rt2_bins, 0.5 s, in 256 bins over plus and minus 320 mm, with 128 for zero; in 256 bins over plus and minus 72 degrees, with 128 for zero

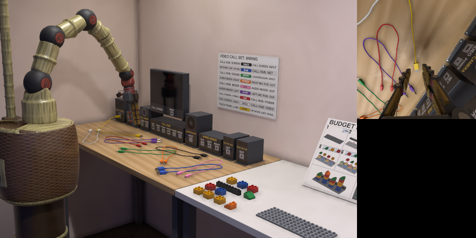R 640 66 889, 7 -17 -98, 93 36 1, 35. Base. Camera -860 -1936 1451, 66 72 -21, 74 -68 0

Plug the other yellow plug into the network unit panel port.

0 126 124 120 128 128 125 187 128 128 128
